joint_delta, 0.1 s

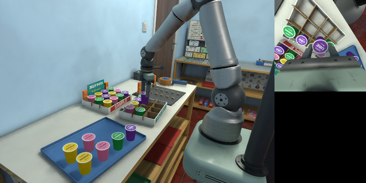R joints 21 18 4 119 -1 42 -66, 447 -125 903, 0 1 -100, -77 64 0, 53. Torso joints 468. Base. Camera 49 720 1262, 44 -83 -35, -87 -48 4

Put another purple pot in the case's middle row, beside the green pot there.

R497507498501494494505487 B500500500
